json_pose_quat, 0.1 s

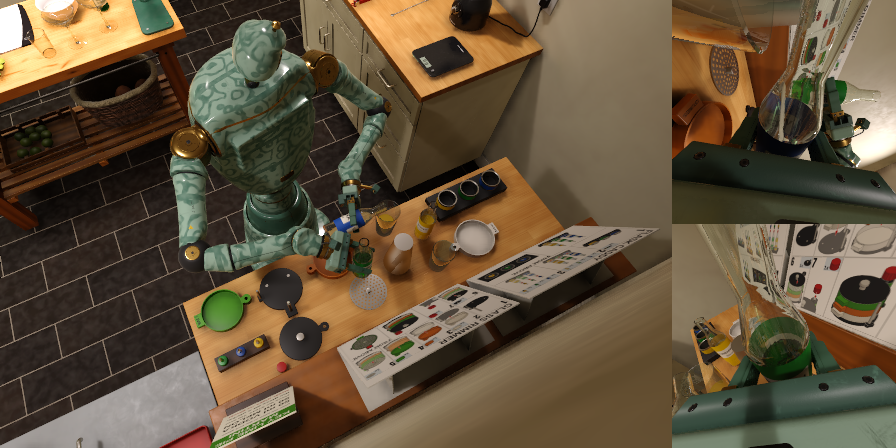R 605 -39 248, 72 60 -35, 64 -77 1, 57. L 464 38 161, 80 -60 -6, -5 -17 98, 57. Base. Camera 895 -412 1444, -33 29 -90, 66 76 0
{"right": {"position": [0.605, -0.039, 0.248], "rotation": [0.193, -0.771, -0.281, -0.538], "gripper": 0.057}, "left": {"position": [0.464, 0.038, 0.161], "rotation": [0.585, 0.677, 0.269, 0.357], "gripper": 0.057}, "base": [0.000, 0.000, 0.000]}

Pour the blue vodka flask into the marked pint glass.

{"right": {"position": [0.604, -0.039, 0.249], "gripper": 0.047}, "left": {"position": [0.463, 0.038, 0.167], "rotation": [0.598, 0.666, 0.283, 0.345], "gripper": 0.047}}
